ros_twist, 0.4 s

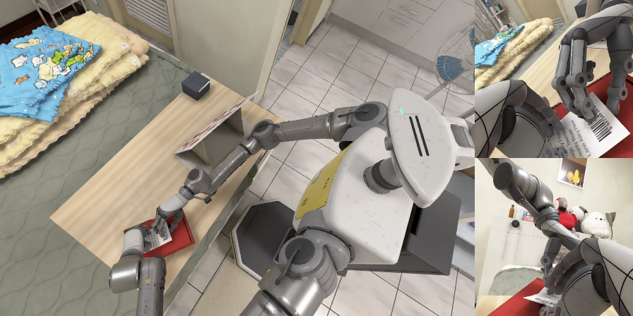R 477 352 224, -20 70 -69, 44 69 57, 24, tips 15 30 134, 26 71 135, 7 71 135, -11 43 71. L 519 413 207, -5 -10 -99, -85 53 -1, 22, tips 15 -31 134, 25 -70 135, 7 -69 135, -11 -70 131. Base. Camera 271 349 1140, 15 -41 -90, -83 -54 11

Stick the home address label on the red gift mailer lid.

right_twist: {linear: {x: -0.098, y: -0.098, z: 0.075}, angular: {x: -0.01, y: -0.01, z: -0.40}}
right_gripper: {position: 0.024}
right_thumb: {thumb_x: 0.000, thumb_y: 0.000, thumb_z: 0.000}
right_index: {index_x: 0.000, index_y: 0.000, index_z: 0.000}
right_middle: {middle_x: 0.000, middle_y: 0.000, middle_z: 0.000}
right_ring: {ring_x: 0.000, ring_y: 0.000, ring_z: 0.000}
left_twist: {linear: {x: 0.000, y: 0.000, z: 0.000}, angular: {x: 0.00, y: 0.00, z: 0.00}}
left_gripper: {position: 0.047}
left_thumb: {thumb_x: 0.000, thumb_y: 0.000, thumb_z: 0.003}
left_index: {index_x: 0.000, index_y: 0.000, index_z: 0.000}
left_middle: {middle_x: 0.001, middle_y: -0.002, middle_z: 0.003}
left_ring: {ring_x: 0.000, ring_y: 0.000, ring_z: 0.000}
cmd_vel: {linear: {x: 0.000, y: 0.000}, angular: {z: 0.000}}
